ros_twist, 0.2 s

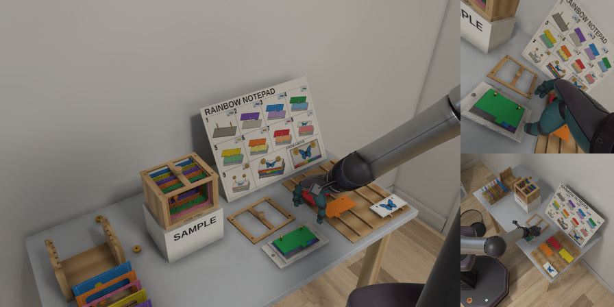R 518 199 85, -1 1 -100, 78 63 0, 67, tips 15 6 125, 24 88 126, 6 88 125, -10 40 66, -21 39 60. Base. Camera -268 314 811, 81 10 -57, 12 -99 -1

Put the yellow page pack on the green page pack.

twist: {linear: {x: 0.198, y: -0.121, z: 0.005}, angular: {x: 0.00, y: 0.00, z: 0.01}}
gripper: {position: 0.067}
thumb: {thumb_x: 0.000, thumb_y: 0.000, thumb_z: 0.000}
index: {index_x: 0.000, index_y: 0.000, index_z: 0.000}
middle: {middle_x: 0.000, middle_y: 0.000, middle_z: 0.000}
ring: {ring_x: 0.000, ring_y: 0.000, ring_z: 0.000}
little: {little_x: 0.000, little_y: 0.000, little_z: 0.000}
cmd_vel: {linear: {x: 0.000, y: 0.000}, angular: {z: 0.00}}
